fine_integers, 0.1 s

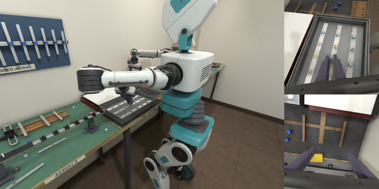R 586 -177 888, 0 -11 -99, 100 -1 0, 110. L 355 144 849, 18 -50 -85, -94 -33 0, 14. Base. Camera -232 754 1306, 56 -71 -42, -78 -63 3
58632,-17682,88786,21806,21567,-1200,11012,35471,14389,84915,22447,-15874,6463,1420,0,0,0

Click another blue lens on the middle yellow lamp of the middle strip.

58624,-17634,88773,21819,21542,-1175,11012,35471,14389,84516,22447,-15871,6458,37,4,2,3
